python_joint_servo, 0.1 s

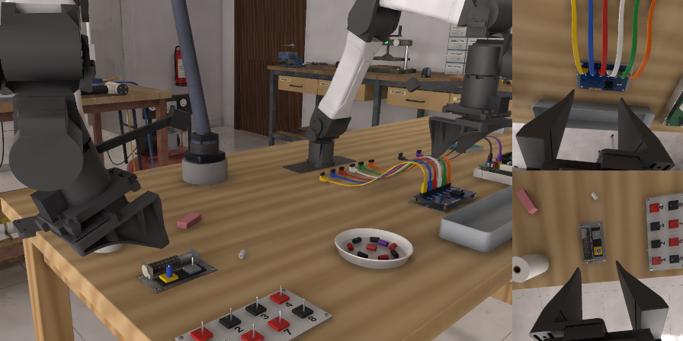R joints -18 18 99 71 72 62, 367 -306 898, -4 35 -94, 99 14 1, 60. L joints 1 25 77 78 90 -2, 397 297 926, -2 0 -100, 5 100 0, 75. Camera 873 -530 1133, -76 59 -28, 61 79 1
right.servo_j([-0.321, 0.317, 1.734, 1.242, 1.248, 1.082])
right.gripper.move(0.060)
left.servo_j([0.013, 0.442, 1.346, 1.369, 1.569, -0.037])
left.gripper.move(0.075)

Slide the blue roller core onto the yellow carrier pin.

finish()
